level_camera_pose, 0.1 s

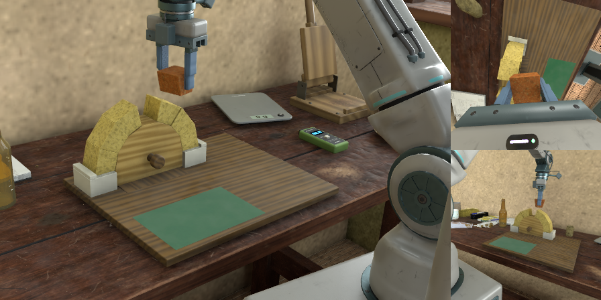R -80 346 1113, 1 100 -1, 84 -1 -55, 51. Camera 569, 2 40 91, 100 -5 0
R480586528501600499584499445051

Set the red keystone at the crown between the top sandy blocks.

R471588529500600500574500433043
